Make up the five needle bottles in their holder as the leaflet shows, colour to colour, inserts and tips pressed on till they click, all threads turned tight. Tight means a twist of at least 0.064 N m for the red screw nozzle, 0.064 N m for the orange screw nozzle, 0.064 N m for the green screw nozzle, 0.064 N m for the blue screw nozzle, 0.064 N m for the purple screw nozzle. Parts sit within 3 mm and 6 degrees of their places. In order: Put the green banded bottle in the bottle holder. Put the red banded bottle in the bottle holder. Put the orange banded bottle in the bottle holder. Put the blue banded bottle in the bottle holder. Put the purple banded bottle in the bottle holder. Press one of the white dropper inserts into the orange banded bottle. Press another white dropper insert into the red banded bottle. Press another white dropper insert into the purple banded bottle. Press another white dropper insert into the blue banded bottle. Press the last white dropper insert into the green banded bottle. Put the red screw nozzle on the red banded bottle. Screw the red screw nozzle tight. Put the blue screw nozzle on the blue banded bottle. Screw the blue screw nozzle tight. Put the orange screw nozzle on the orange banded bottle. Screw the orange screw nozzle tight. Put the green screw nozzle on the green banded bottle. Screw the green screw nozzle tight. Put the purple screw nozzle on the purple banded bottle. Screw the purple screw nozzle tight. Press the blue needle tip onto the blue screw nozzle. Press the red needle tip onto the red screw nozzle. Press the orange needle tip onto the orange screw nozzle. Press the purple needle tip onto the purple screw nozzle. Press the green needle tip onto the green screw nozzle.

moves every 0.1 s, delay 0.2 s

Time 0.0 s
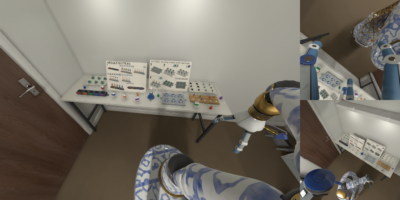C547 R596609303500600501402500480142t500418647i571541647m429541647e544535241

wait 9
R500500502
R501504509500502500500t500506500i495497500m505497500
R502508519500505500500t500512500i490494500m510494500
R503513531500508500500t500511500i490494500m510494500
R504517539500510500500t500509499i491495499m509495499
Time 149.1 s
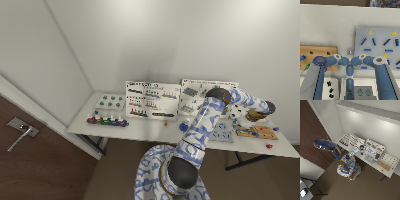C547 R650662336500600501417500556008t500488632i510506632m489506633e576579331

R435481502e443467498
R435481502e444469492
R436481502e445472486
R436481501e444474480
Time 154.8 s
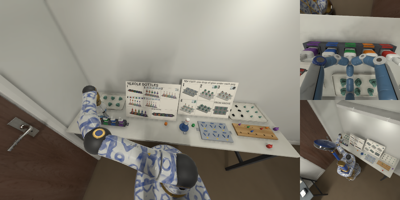C547 R412655361500600500417500556009t500488632i511506632m489506632e450593290

R501494500
hold
R500500500
hold
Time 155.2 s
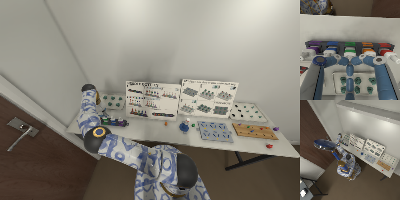C547 R412653361500600500417500556008t500488632i511506632m489506633e451591290

hold
R500503500e498506499
R500505500e498506499
R500505500
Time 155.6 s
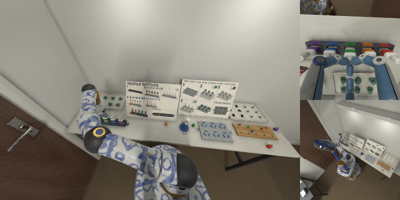C547 R412653361500600500417500556008t500488632i511506632m489506633e451591290

R501504500t500515488i480489482m520488482
Rt500505497i492496495m508496495
R500501500t500499500i500500501m499500500
Rt500498500i501501500m499501500
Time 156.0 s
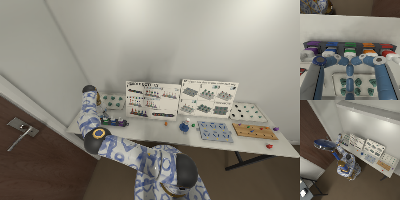C547 R412655361500600500417500556008t500488632i511506632m489506633e450593289

Rt500498500i502501500m498501500
Rt500497500i503502500m497502500
Rt500494500i506504500m495503500
Rm495503500
Rt500496500
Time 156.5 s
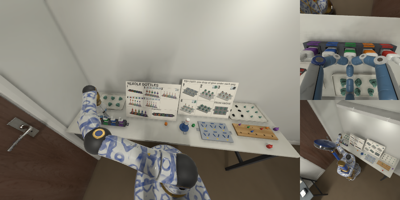C547 R412656361500600500417500556012t500486632i512506632m488507633e450593289

hold
Ri501501501
hold
hold
R500490500
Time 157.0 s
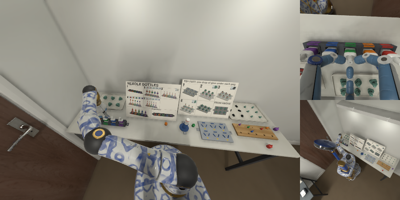C547 R412656361500600500417500556024t500480632i517510632m483510633e450593289

R500481500
R500479500
R500481500
R500488500
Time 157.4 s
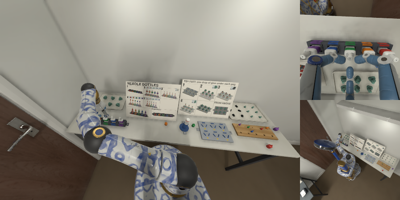C547 R412650361500600500417500556024t500480632i517510633m483510633e451591290

hold
hold
hold
Rt500498502i502501502m498501502
Rt500485511i513508511m487508511
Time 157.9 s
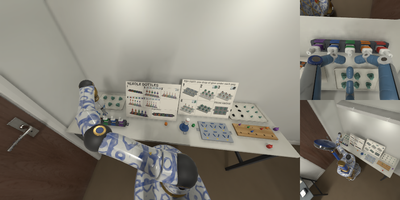C547 R412646360500600500417500556024t500480632i517510633m483510633e452589290

Rt500465516i533519516m467519516
Rt500449512i546527512m454527512
Rt500458504i541523503m459524503
Rt500471498i525514497
hold
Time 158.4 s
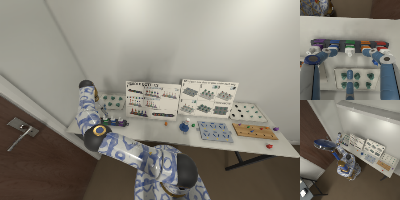C547 R412646360500600500417500556090t500447649i546527649m454526649e452589290

hold
Rt500497500
Rt500499500
hold
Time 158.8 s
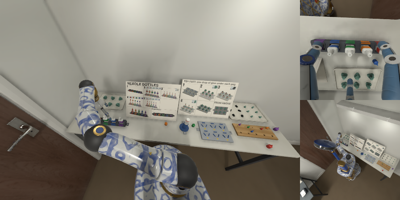C547 R412646360500600500417500556142t500419647i570540647m430541647e452589290

B498499500
B493493500
B486484500
B479476500
